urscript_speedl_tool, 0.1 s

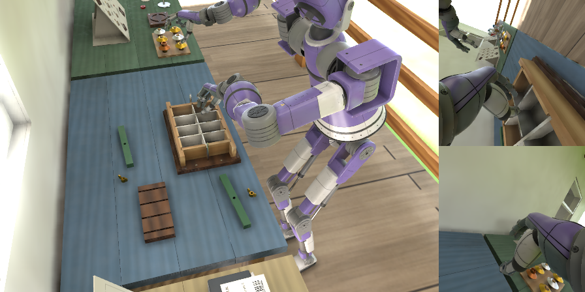R -185 723 1438, -56 83 2, -75 -52 41, 67, tips 15 6 124, 23 88 125, 6 88 125, -10 40 66. L -68 874 1136, -57 81 -8, 26 9 -96, 22, tips 15 -28 124, 24 -65 125, 7 -66 125, -10 -40 66. Base. Camera 946, 0 69 73, 100 0 0

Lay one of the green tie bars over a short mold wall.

speedl(in_tool([0.000, 0.000, 0.000, 0.00, 0.00, 0.00]), a=5) # right
rq_move(98) # right
set_thumb([0.000, 0.045, 0.000]) # right
set_index([0.000, -0.039, 0.000]) # right
set_middle([0.000, -0.040, 0.000]) # right
set_ring([0.000, 0.000, 0.000]) # right
speedl(in_tool([-0.037, -0.006, -0.054, 0.00, 0.00, 0.00]), a=5) # left
rq_move(196) # left
set_thumb([0.000, 0.000, 0.000]) # left
set_index([-0.010, 0.001, 0.000]) # left
set_middle([0.000, 0.000, 0.000]) # left
set_ring([0.000, 0.000, 0.000]) # left
set_base([0.000, 0.000, 0.00])
